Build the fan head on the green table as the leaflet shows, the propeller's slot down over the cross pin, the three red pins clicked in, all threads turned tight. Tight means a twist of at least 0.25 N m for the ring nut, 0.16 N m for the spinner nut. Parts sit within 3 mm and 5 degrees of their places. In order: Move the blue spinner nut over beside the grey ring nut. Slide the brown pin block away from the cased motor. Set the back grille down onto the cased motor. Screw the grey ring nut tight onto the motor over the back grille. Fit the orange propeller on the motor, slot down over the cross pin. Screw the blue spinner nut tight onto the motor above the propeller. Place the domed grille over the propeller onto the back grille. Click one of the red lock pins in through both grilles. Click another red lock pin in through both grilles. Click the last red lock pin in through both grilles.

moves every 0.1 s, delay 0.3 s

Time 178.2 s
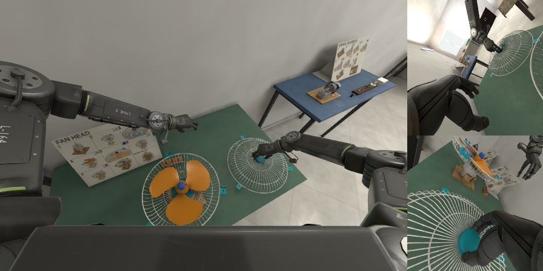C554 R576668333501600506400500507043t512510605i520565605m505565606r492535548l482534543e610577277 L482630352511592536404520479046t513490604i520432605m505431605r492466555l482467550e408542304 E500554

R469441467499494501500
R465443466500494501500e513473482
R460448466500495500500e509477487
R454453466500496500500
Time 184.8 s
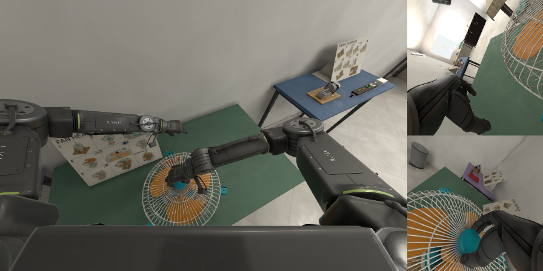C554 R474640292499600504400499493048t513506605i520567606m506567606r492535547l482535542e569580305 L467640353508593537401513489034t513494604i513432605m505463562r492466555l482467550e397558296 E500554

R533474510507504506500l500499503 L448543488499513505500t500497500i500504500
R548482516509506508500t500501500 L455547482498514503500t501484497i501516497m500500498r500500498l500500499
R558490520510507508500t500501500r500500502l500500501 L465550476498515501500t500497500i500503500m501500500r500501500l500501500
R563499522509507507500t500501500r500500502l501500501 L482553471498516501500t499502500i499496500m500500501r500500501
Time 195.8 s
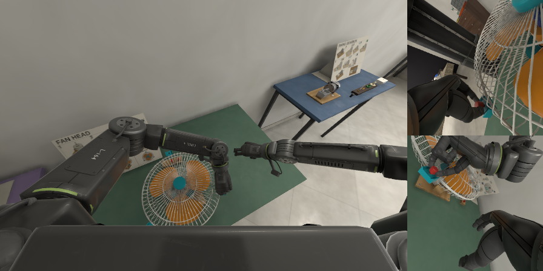C554 R547644325498595532404490525061t513503605i520576606m506576605r492534555l482533550e618561271 L520651288531595496509502600003t513472604i513450605m505462553r492464547l482465543e443581308 E500554

L499501498t504470485i506528485r499500500
L499502498i506528485
L499504499i506529484m500500499
L499506499
L499508499
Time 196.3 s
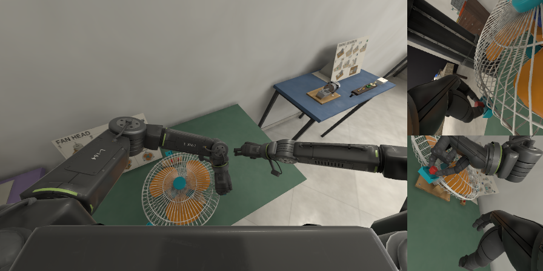C554 R547644325498595532404490525061t513503605i520576606m506576605r492534555l482533550e618561271 L520651288531595496509502600002t513470604i513450605m506462553r492464548l482465543e443581308 E500554

L499509499
hold
hold
L500504499e503499501
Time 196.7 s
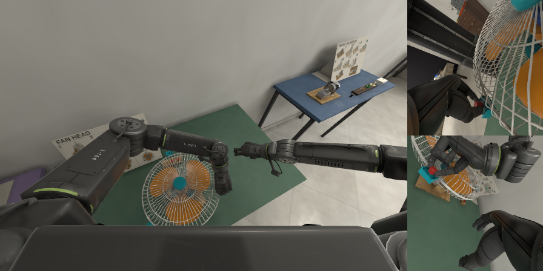C554 R547644325498595532404490525061t513503605i520576606m506576605r492534555l482533550e618561271 L520652288531595496509502600001t511470604i513450605m506462552r491464547l482465543e443582308 E500554

L500501499
hold
hold
hold
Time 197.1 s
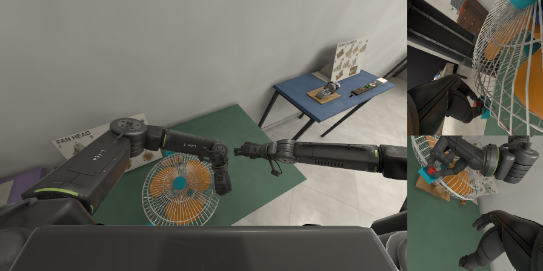C554 R547644325498595532404490525061t513503605i520576606m506576605r492534555l482533550e618561272 L520652288531595496509502600001t509470603i513450605m506462552r491464547l482465543e444582308 E500554

hold
L500501499t504477490i504523489
Lt501492498i501508498
Lt500501500i500499500
L499501499t500501500i499499500
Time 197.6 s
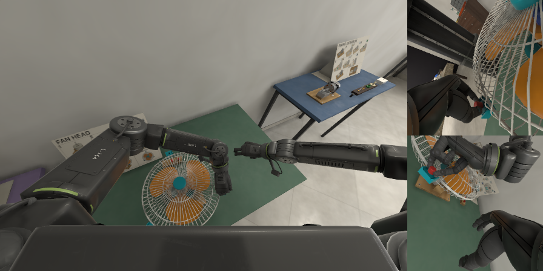C554 R547644325499595532404490525061t513503605i520576606m506576605r492534555l482533550e619561271 L520652288531595496509502600001t510470604i513450605m506462552r491464547l482465543e444581308 E500554

Lt500501500i499498500
Lt501502500i500498500
Lt501506500i500494500m500500501r500501501l500501501
Lt502507500i500492500m500500502r500501504
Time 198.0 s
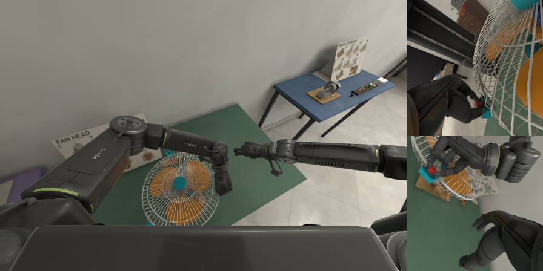C554 R547644325498595532404490525061t513503605i520576606m506576605r492534555l482533550e618561271 L520652288531595496509502600004t509472604i513449605m506462552r491464547l482465543e444580308 E500554

Lt503508500i499491500m500501506r500501503l500501503
Lt503504500i499490501m500500505r501502504l501501505
Lt502500500i499490501m500500505r500501504l501501504
Li499497501m500500505
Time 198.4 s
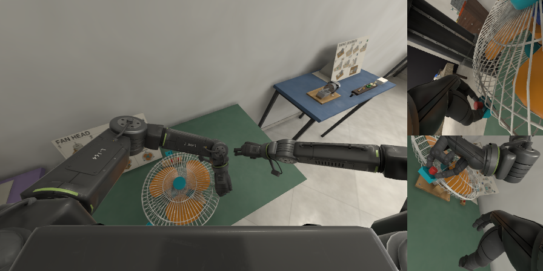C554 R547644325498595532404490525061t513503605i520576606m506576605r492534555l482533550e618561271 L520652288531595496509502600009t510476604i513447604m506462553r491465549l481465544e444581308 E500554

Lt500499500i500503500r500499503l500500501
Li500505500r500500502l500500501
hold
hold
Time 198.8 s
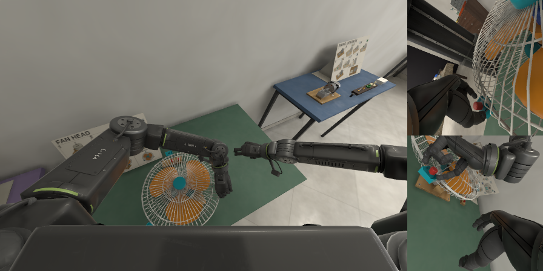C554 R547644325498595532404490525061t513503605i520576606m506576605r492534555l482533550e618561271 L520652288531595496509502600017t513480604i512437605m506463560r491467553l482467548e444581308 E500554

L499498499t500502500i500498500
L499496499l500500501
L499494499
L499491499
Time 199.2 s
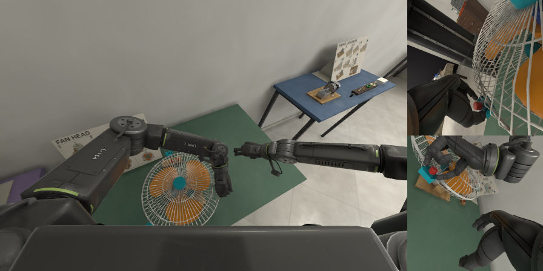C554 R547644325498595532404490525061t513503605i520576606m506576605r492534555l482533550e618561271 L520652288531595496509502600014t513480604i512442605m506463562r491466555l482467549e444581308 E500554

L500487499
L501483500501501500500
L501486500
hold
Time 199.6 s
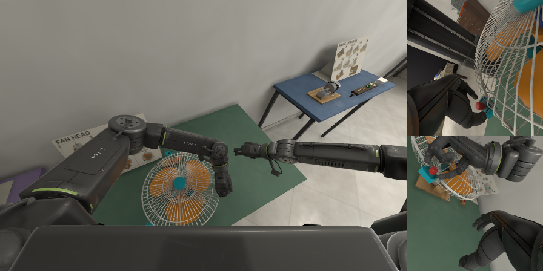C554 R547644325498595532404490525061t513503605i520576606m506576605r492534555l482533550e618561271 L520650288531595496509502600017t513481604i513440605m506463562r491467555l482467550e443580308 E500554

hold
hold
hold
hold
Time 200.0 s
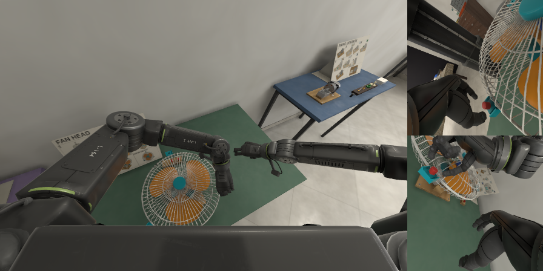C554 R547644325498595532404490525061t513503605i520576606m506576605r492534555l482533550e618561271 L520646288531595496509501600018t513481604i513440605m506463562r491467555l482467550e443577309 E500554

hold
L498504499
L498508499
L497512499500499499500
L498512499
L498509500
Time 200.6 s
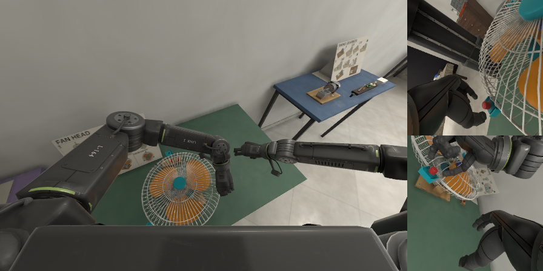C554 R547644325498595532404490525061t513503605i520576606m506576605r492534555l482533550e618561271 L520647288531595496510501600018t513481604i513440605m506463562r491467555l482467550e443577309 E500554

hold
hold
hold
hold
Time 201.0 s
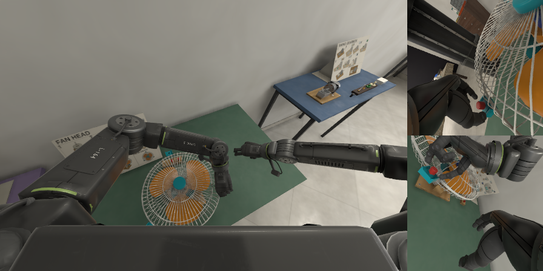C554 R547644325498595532404490525061t513503605i520576606m506576605r492534555l482533550e618561271 L520650288532595496509501600018t513481604i513440605m506463562r491467555l482467550e443580308 E500554

Lt500498500i500502500
Lt500496500i500504500
Li500504500
Lt500497500i500505500
Lt500497500i500505500
Li500505500
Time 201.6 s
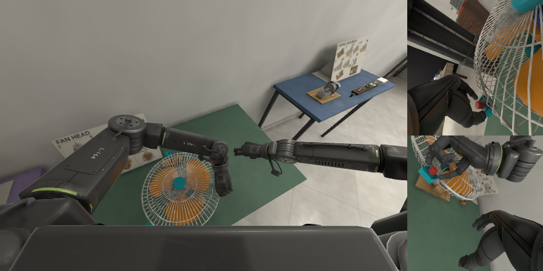C554 R547644325498595532404490525061t513503605i520576606m506576605r492534555l482533550e618561271 L520650288532595496509501600014t513479604i513442605m506463562r491467555l482467550e443580308 E500554

Lt500497500i501505500
Lt500497500i501505500
Li500501500
L499500499t500497501i500499500
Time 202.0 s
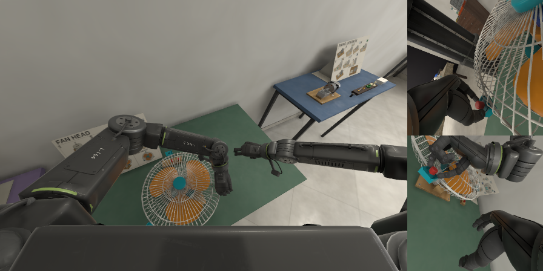C554 R547644325498595532404490525061t513503605i520576606m506576605r492534555l482533550e618561271 L520650288532595496509501600008t513476604i513447605m506463562r491467555l482467550e443580308 E500554

Lt500497501
Lt500496500
Li500502500
Lt500495498i501507498
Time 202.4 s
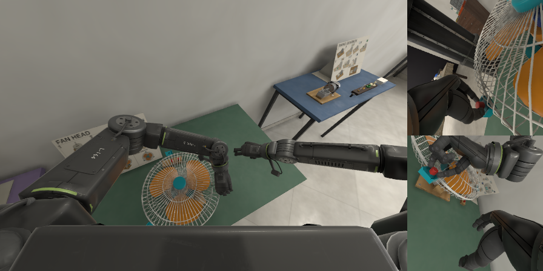C554 R547644325498595532404490525061t513503605i520576606m506576605r492534555l482533550e618561271 L520650288532595496509501600005t513474605i513448606m506463562r491467555l482467550e443580308 E500554

Lt501491497i502512496m500500498r500500498l501500498
Lt501488496i502514495m500500497
Li502512496r500500497
Lm500500497l501500498
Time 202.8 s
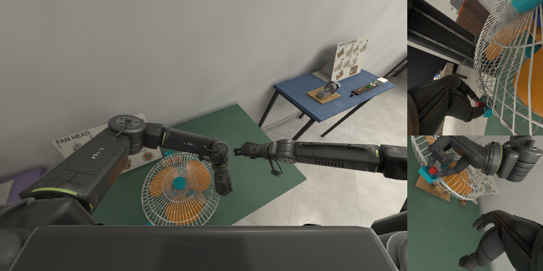C554 R547644325498595532404490525061t513503605i520576606m506576605r492534555l482533550e618561271 L520651288532595496509501600003t513472605i513448606m506463562r491467555l482467550e443580308 E500554

Lr500500498
Lm500500497r500500498l500500498
hold
Lm500500497r500500498l500500498
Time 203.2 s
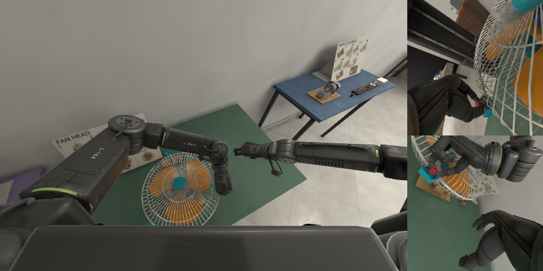C554 R547644325498595532404490525061t513503605i520576606m506576605r492534555l482533550e618561271 L520651288532595496509501600003t513471604i514449605m506463559r492467553l483467548e443580308 E500554

hold
Lm500500498r500500498l500499498
hold
Lm500499498r500499498l500499498
L499499499
L499497499
L499494499
L499491499
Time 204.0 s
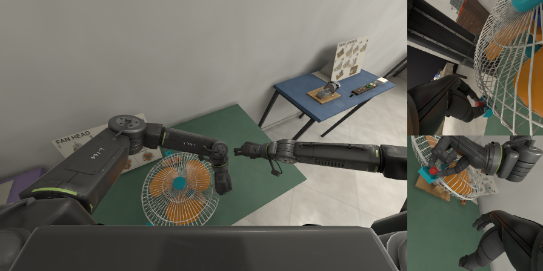C554 R547644325498595532404490525061t513503605i520576606m506576605r492534555l482533550e618561271 L520651288532595496509501600003t513471604i514449605m506462553r492466548l482465544e443580308 E500554

L499488499t502490497i501510497r500499499
Lt502489496i501511496
L499494499t502492498i500507498
Lt501495499i500505499m500501501r500499501l500500501
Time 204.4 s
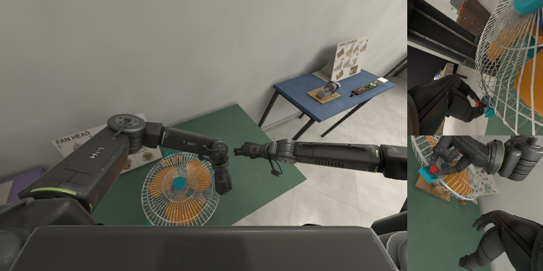C554 R547644325498595532404490525061t513503605i520576606m506576605r492534555l482533550e618561271 L520649288532595496509501600003t513471604i514449605m506462553r492466548l482465543e443579309 E500554

Lm500501502
Lr500500502l500500502
Li501506498m500500502
hold
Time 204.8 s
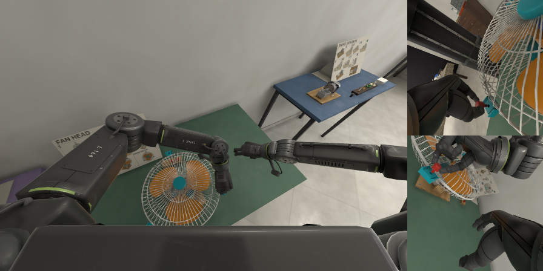C554 R547644325498595532404490525061t513503605i520576606m506576605r492534555l482533550e618561271 L520647288532595496509501600004t514472605i513449606m506462553r492465548l482465543e442578309 E500554

hold
L499503499501500502500
L500506499501500503500
L500508499501501503500
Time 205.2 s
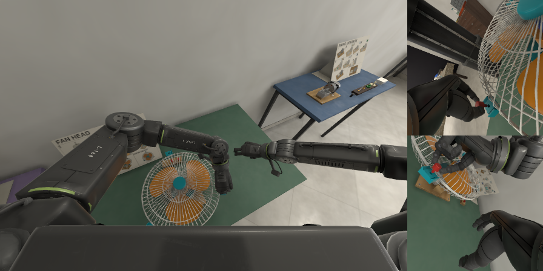C554 R547644325498595532404490525061t513503605i520576606m506576605r492534555l482533550e618561271 L520647288532595496509501600003t514472605i513449605m506463555r492465549l482465545e442578309 E500554

L500509498
hold
L498504499t500493498
Lt501492498i501507498
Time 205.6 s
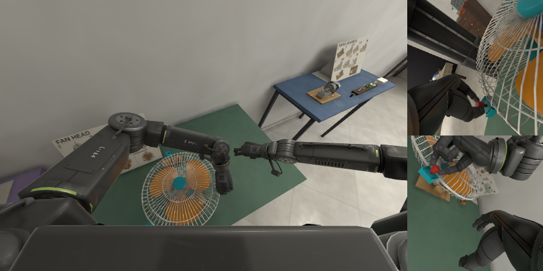C554 R547644325498595532404490525061t513503605i520576606m506576605r492534555l482533550e618561271 L520649288529596497509500600003t514472605i513449605m506463555r492465549l482465545e444578309 E500554

Lt501491497i501509497m500500499r499499499l501500499
Lt502490497i501510497m500500498
Lt502489496i502511496r500499498l500500498
hold
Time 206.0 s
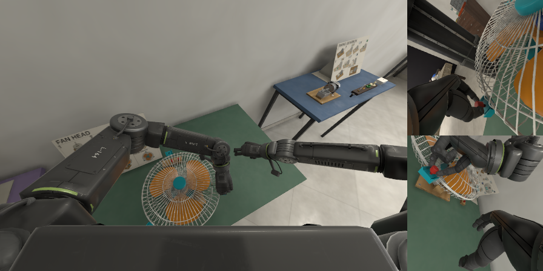C554 R547644325498595532404490525061t513503605i520576606m506576605r492534555l482533550e618561271 L520650288529596497510500600003t513471605i513449605m506463555r492465549l482465545e445579309 E500554

hold
L499500499t502483493i503517493
L499501499t501485495i502515495
Lt501486495i501514495
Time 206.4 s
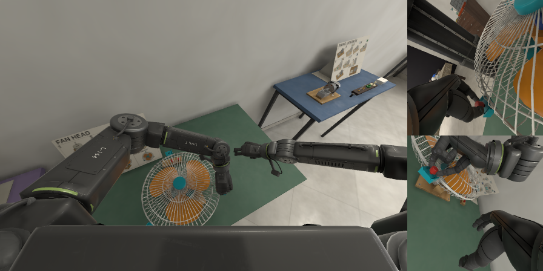C554 R547644325498595532404490525061t513503605i520576606m506576605r492534555l482533550e618561271 L520650288529596497510500600003t513471604i514449605m506463553r492464547l482465543e445579309 E500554

L499502499
L499503499t502487495m500499499
L499504499t503485495i503516494
L500506499t503482493i503519492
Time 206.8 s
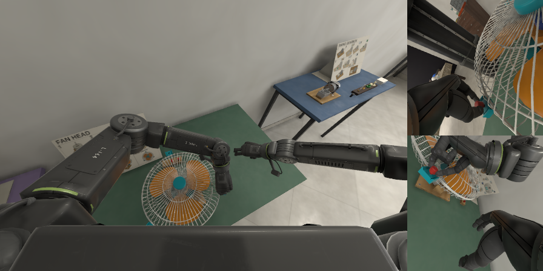C554 R547644325498595532404490525061t513503605i520576606m506576605r492534555l482533550e618561271 L520650288529596497510500600002t513471604i513449605m506463553r492464547l482465543e445579309 E500554

L500507499t504479491i504522490
L499507499t504476489i505525488
L499508499t505473487i506527486
Lt505471485i506529484
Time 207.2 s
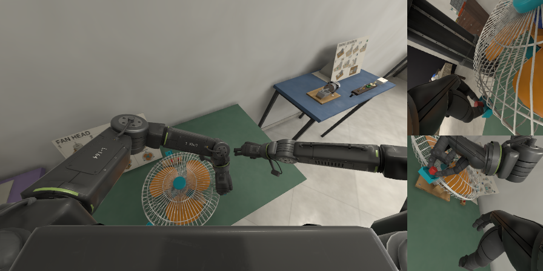C554 R547644325498595532404490525061t513503605i520576606m506576605r492534555l482533550e618561271 L520651288529596497510500600002t512470604i513449605m506462552r492464547l482465543e445579309 E500554

hold
L500501499t506471485
L500499499
hold
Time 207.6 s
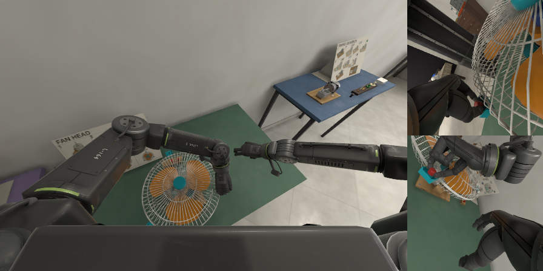C554 R547644325498595532404490525061t513503605i520576606m506576605r492534555l482533550e618561271 L520652288529596497509500600001t512470604i513450605m506462552r492464547l482465543e445580308 E500554

hold
L499499499
hold
Lt504474488i505526487
Lt503482493i503519492r499499499l500499500
